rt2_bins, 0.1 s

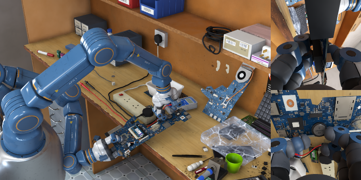R 588 -273 923, 21 -2 -98, -95 23 -21, 17, tips 0 -20 108, 16 22 111, -15 19 109. L 377 -232 836, 86 -39 32, -34 2 94, 7, tips 0 19 115, 17 -12 120, -16 -10 119. Camera -288 -1274 1800, 50 70 -50, 81 -59 -2

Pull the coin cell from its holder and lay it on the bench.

0 128 127 129 130 136 128 240 128 128 128 128 128 128 128 128 128 128 128 128 128 128 128 255 128 128 128 128 128 128 128 128 128
